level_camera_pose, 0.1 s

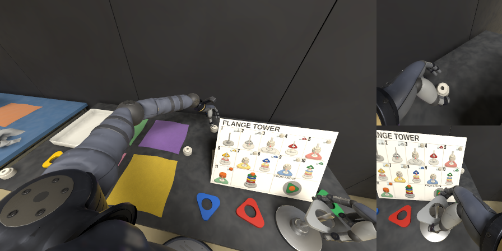R 397 446 95, -48 85 20, 45 4 89, 78, tips 14 -2 125, 23 95 125, 5 86 126, -10 43 56, -22 42 51. L 166 501 604, 41 88 -24, -50 0 -86, 71, tips 15 -4 125, 23 -90 125, 6 -90 125, -10 -40 66, -21 -39 60. Base. Head 30 42. Camera 586, 0 67 74, 100 0 0
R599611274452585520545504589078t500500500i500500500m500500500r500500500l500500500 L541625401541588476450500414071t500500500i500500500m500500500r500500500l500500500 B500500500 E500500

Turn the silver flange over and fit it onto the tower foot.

R599616274452585520545504589063t503531500i496477501m503490499r500499500l501500500 L541625401541588476450500414070r500500499l500500499
